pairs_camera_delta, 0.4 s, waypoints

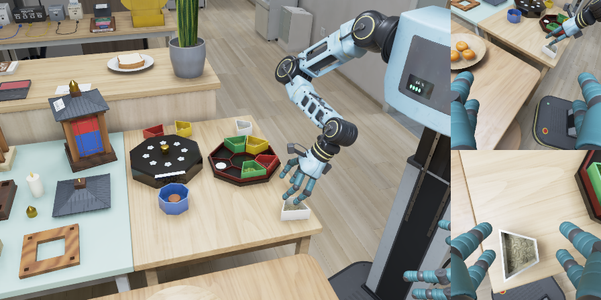R 186 108 1099, -50 70 51, 2 -58 82, 74, tips 19 -45 131, 19 45 131, -19 45 131, -19 -46 131. L 351 182 640, -54 8 84, 69 -53 49, 112, tips 19 66 131, 19 -66 131, -19 -66 131, -19 66 131. Base. Camera 1611, 0 -82 -57

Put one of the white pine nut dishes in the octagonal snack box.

R: position x=+3 y=+11 z=-6 rotation rx=+0.0 ry=-6.6 rz=-2.6 grip=-1 thumb thumb_x=+0 thumb_y=+0 thumb_z=+0 index index_x=+0 index_y=+0 index_z=+0 middle middle_x=+0 middle_y=+0 middle_z=+0 ring ring_x=+0 ring_y=+0 ring_z=+0 | L: position x=+0 y=+0 z=+0 rotation rx=+0.0 ry=+0.0 rz=+0.0 | base forward=+0 left=+0 turn_left=+0.0
